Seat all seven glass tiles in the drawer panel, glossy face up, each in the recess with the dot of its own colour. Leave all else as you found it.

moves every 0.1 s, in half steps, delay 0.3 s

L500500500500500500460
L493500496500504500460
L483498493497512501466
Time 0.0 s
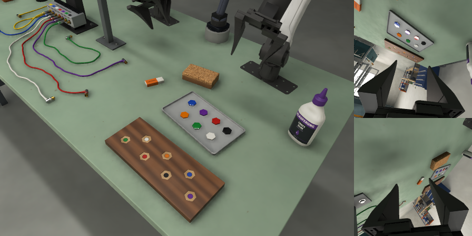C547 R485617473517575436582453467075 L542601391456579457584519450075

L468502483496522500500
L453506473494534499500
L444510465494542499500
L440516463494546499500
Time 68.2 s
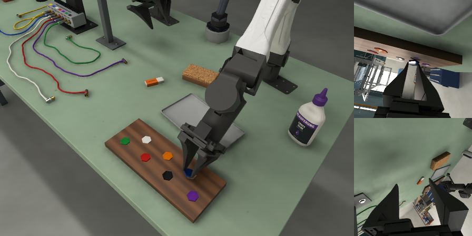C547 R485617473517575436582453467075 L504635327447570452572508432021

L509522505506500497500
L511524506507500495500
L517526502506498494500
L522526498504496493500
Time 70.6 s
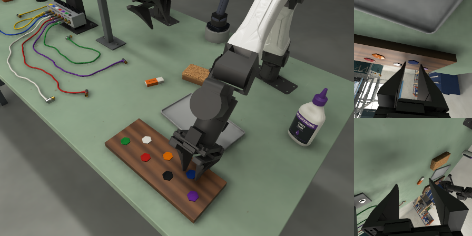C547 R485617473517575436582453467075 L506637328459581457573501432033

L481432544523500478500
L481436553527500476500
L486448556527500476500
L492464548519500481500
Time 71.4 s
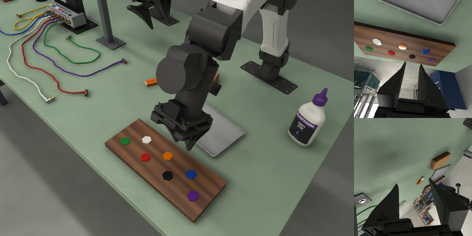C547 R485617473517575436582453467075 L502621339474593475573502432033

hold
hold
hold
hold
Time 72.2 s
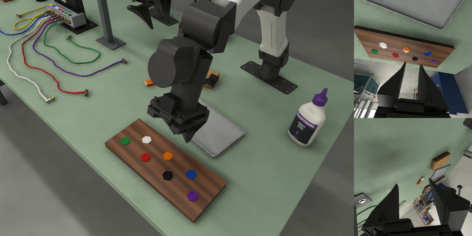C547 R485617473517575436582453467075 L502619342477595478573501432033

hold
hold
hold
hold
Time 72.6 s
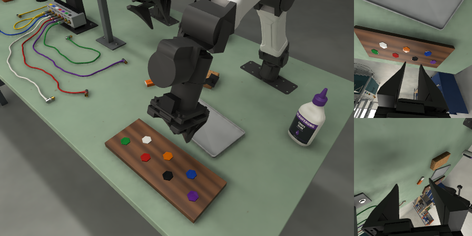C547 R485617473517575436582453467075 L502619342477595478573501432033

done
